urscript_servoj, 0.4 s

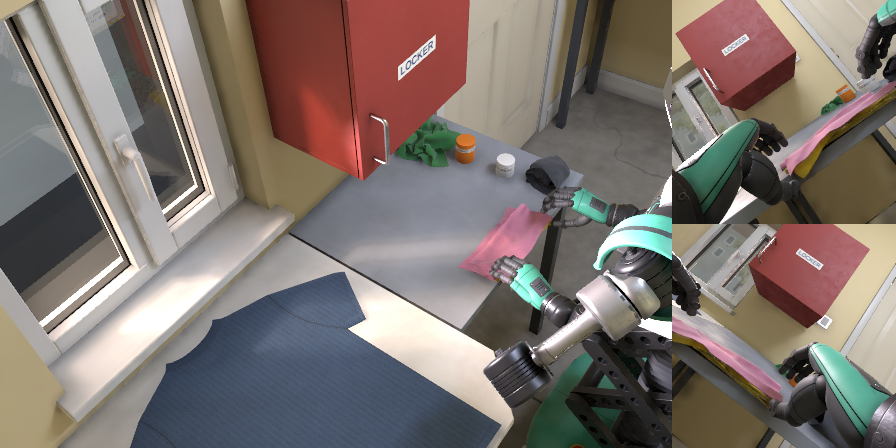R joints 41 63 -103 128 -72 -72 116, 373 -122 804, 75 18 -64, 62 15 77, 40, tips 15 20 124, 21 74 125, 4 74 125, -12 75 122, -28 77 109. L joints 50 54 -114 124 -67 -81 116, 368 97 785, 74 -17 -65, -63 13 -76, 53, tips 14 -13 124, 21 -81 125, 4 -81 125, -12 -81 121, -28 -84 110. Torso joints 233. Base. Camera -88 1105 2169, 48 -48 -73, -77 -63 -9
servoj([0.7158, 1.1071, -1.7931, 2.2388, -1.2527, -1.2569, 2.0270]) # right
rq_move(150) # right
set_thumb([0.015, 0.020, 0.124]) # right
set_index([0.021, 0.074, 0.125]) # right
set_middle([0.004, 0.074, 0.125]) # right
set_ring([-0.012, 0.075, 0.122]) # right
set_little([-0.028, 0.077, 0.109]) # right
servoj([0.8727, 0.9448, -1.9958, 2.1722, -1.1651, -1.4165, 2.0271]) # left
rq_move(114) # left
set_thumb([0.014, -0.013, 0.124]) # left
set_index([0.021, -0.081, 0.125]) # left
set_middle([0.004, -0.081, 0.125]) # left
set_ring([-0.012, -0.081, 0.121]) # left
set_little([-0.028, -0.084, 0.110]) # left
set_torso([0.233])
set_base([0.000, 0.000, 0.0000])

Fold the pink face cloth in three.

servoj([0.7143, 1.1136, -1.7929, 2.2201, -1.2610, -1.2475, 2.0516]) # right
rq_move(145) # right
set_thumb([0.015, 0.019, 0.124]) # right
set_index([0.021, 0.075, 0.125]) # right
set_middle([0.004, 0.075, 0.125]) # right
set_ring([-0.012, 0.076, 0.122]) # right
set_little([-0.028, 0.078, 0.109]) # right
servoj([0.8737, 0.9440, -1.9929, 2.1690, -1.1609, -1.4130, 2.0263]) # left
rq_move(115) # left
set_thumb([0.015, -0.013, 0.124]) # left
set_index([0.021, -0.080, 0.125]) # left
set_middle([0.004, -0.080, 0.125]) # left
set_ring([-0.012, -0.080, 0.121]) # left
set_little([-0.027, -0.083, 0.110]) # left
